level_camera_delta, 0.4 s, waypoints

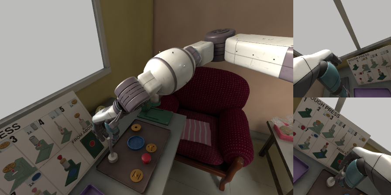R -158 435 387, 0 100 0, -90 0 44, 27, tips 21 34 153, 34 81 154, 9 82 154. L -277 80 94, 0 100 0, 99 0 -14, 119, tips 22 14 152, 30 -130 154, 6 -130 154. Camera 584, -1 53 85, 100 1 0

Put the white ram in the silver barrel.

R500510500500500500499t500501500i500500501m501500500 L500500500
